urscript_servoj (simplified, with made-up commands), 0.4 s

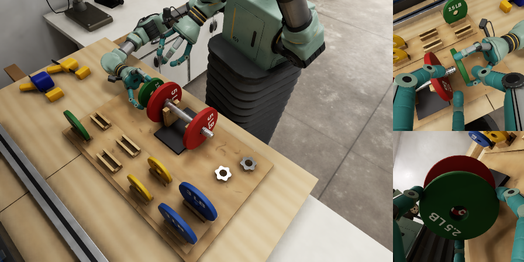R joints 58 35 -62 77 -51 82 -111, 503 -37 105, -25 97 0, 0 0 -100, 113, tips 0 -64 147, 56 35 146, -54 34 147. L joints 146 2 -113 129 -121 78 33, 428 -31 228, 73 -3 -68, 19 -95 24, 46, tips 0 31 147, 27 -15 147, -26 -16 146. Torso joints 477. Base. Camera 720 584 738, -33 -49 -81, -83 55 1
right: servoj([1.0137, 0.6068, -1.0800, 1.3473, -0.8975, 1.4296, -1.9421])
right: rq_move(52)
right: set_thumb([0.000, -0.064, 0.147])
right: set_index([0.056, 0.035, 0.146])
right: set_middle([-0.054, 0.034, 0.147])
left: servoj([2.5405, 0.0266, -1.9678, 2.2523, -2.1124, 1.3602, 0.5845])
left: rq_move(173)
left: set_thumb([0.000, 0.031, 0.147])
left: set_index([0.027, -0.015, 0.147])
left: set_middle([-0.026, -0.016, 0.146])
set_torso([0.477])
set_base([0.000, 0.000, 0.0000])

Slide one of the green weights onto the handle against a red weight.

right: servoj([1.0084, 0.5966, -1.0769, 1.3778, -0.8936, 1.3874, -1.9130])
right: rq_move(79)
right: set_thumb([0.000, -0.035, 0.146])
right: set_index([0.016, 0.009, 0.140])
right: set_middle([-0.014, 0.006, 0.139])
left: servoj([2.4457, 0.2889, -2.0230, 2.1622, -1.9980, 1.3544, 0.6350])
left: set_index([0.027, -0.016, 0.147])
left: set_middle([-0.026, -0.016, 0.147])
set_base([0.000, 0.000, -0.0001])
